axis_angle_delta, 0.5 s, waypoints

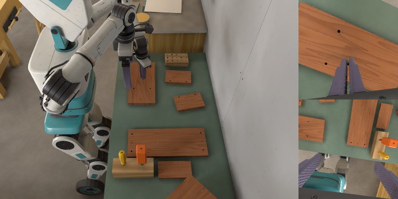R 342 -148 457, 0 0 -100, 0 -100 0, 128. L 387 197 69, 2 1 -100, -50 86 0, 6. Base. Camera 420 -864 1180, 0 62 -78, 100 -1 -1

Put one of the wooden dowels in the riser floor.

right position: 0.0 0.0 0.0
left position: -4.5 -4.6 -0.8; rotation: -0.77 0.63 -0.11 0.9; gripper: 0.0
